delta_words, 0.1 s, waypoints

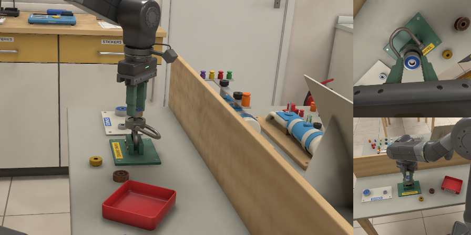R -73 376 1129, 0 100 0, -43 0 -90, 34. Camera 493, 2 33 94, 100 -7 0

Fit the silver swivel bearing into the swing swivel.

R down 6 tipaway 0 close 10
